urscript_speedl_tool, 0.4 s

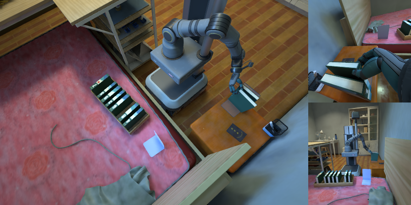R 452 867 432, 56 56 -61, -81 21 -54, 16, tips 12 24 104, 18 53 105, 3 55 106. Base. Camera 1135, -7 92 40, 100 8 0

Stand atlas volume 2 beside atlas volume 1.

speedl(in_tool([-0.031, 0.004, -0.015, 0.03, 0.01, 0.00]), a=5)
rq_move(251)
set_thumb([0.000, 0.000, 0.000])
set_index([0.000, 0.000, 0.000])
set_middle([0.000, 0.000, 0.000])
set_base([0.000, 0.000, 0.000])
